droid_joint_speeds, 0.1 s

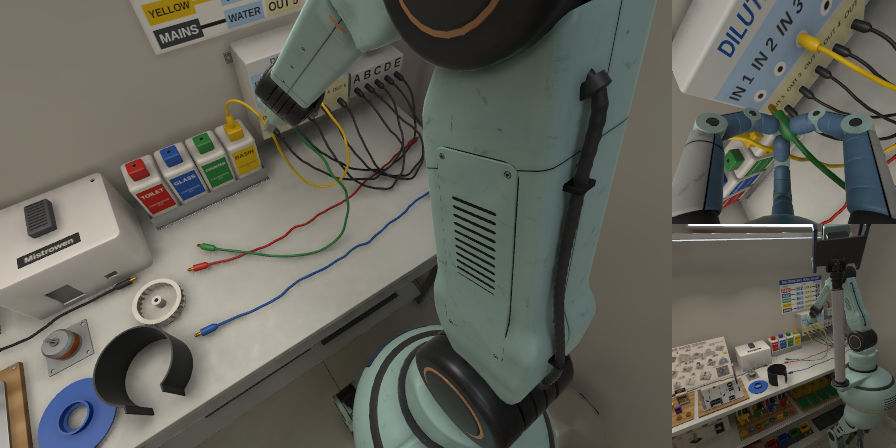R joints -3 14 120 65 -15 108, 581 -35 245, 73 -21 -66, -69 -16 -71, 14, tips 0 -14 132, 12 8 133, -15 6 131. Torso joints 307. Base. Head -32 58. Camera 29 174 695, 45 -28 -85, -53 -85 0

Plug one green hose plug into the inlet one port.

[-0.08, 0.35, -0.13, -0.51, -0.41, 0.48, 1.00, 0.000, 0.000, 0.000, 0.000, 0.000, 0.000, 0.000, 0.000, 0.000, 0.000, 0.000, 0.000, 0.00, 0.00, 0.00]
